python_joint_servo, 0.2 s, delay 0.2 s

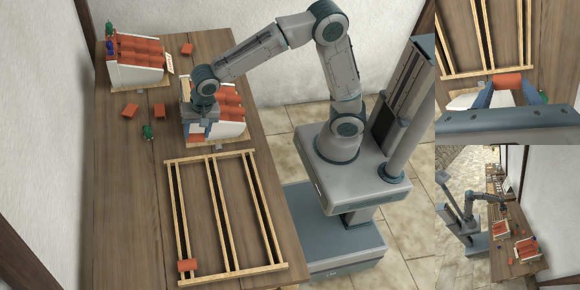R joints 24 17 25 101 -9 55 97, 559 -32 168, 14 0 -99, 99 -5 14, 53. Torso joints 410. Base. Camera 690 794 1169, -14 -60 -79, -97 23 1
arm.servo_j([0.420, 0.298, 0.430, 1.770, -0.153, 0.958, 1.687])
arm.gripper.move(0.053)
torso.move(0.410)
base.move(0.000, 0.000, 0.000)

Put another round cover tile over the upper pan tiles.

arm.servo_j([0.616, 0.189, 0.376, 1.851, -0.031, 0.922, 1.387])
arm.gripper.move(0.042)
